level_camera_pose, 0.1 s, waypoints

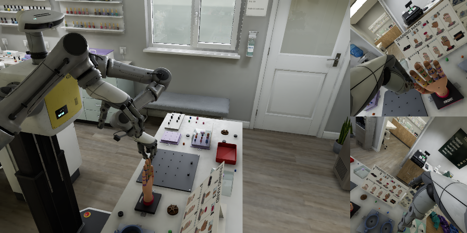R -155 379 608, 0 100 0, 97 0 -24, 104, tips 9 -10 133, 25 112 135, 7 113 135, -11 113 131. L -113 737 894, 7 100 -1, -98 7 18, 0, tips 17 -44 134, 18 -56 136, 7 -48 68, -11 -46 60. Base. Camera 951, 1 49 87, 100 -1 0
R461595402500600500597500476104t500500500i500500500m500500500r500500500 L472684473507600499402507518000t500500500i500500500m500500500r500500500 B500500500

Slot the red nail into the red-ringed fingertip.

L472685474t503473487i505528486r500501501
